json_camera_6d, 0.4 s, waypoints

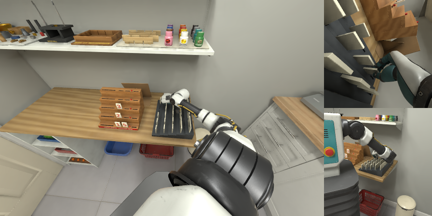R 36 -43 892, 5 16 99, -100 -6 6, 3, tips 14 37 126, 24 55 127, 6 55 126, -10 40 66, -22 39 59. Base. Head -45 46. Camera 686, 0 -70 -72
{"arm": {"position": [0.036, -0.043, 0.892], "rotation": [-0.074, 0.986, -0.151, -0.996, -0.065, 0.065], "gripper": 0.003, "thumb": [0.014, 0.037, 0.126], "index": [0.024, 0.055, 0.127], "middle": [0.006, 0.055, 0.126], "ring": [-0.010, 0.040, 0.066], "little": [-0.022, 0.039, 0.059]}, "base": [0.000, 0.000, 0.000], "head": [-0.781, 0.798]}

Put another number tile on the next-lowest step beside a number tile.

{"arm": {"position": [0.036, -0.046, 0.888], "rotation": [-0.075, 0.985, -0.154, -0.996, -0.065, 0.066], "gripper": 0.000, "thumb": [0.016, 0.051, 0.120], "index": [0.022, 0.050, 0.124], "middle": [0.005, 0.051, 0.123], "ring": [-0.010, 0.040, 0.062], "little": [-0.021, 0.039, 0.056]}, "base": [0.000, 0.000, 0.000], "head": [-0.779, 0.798]}
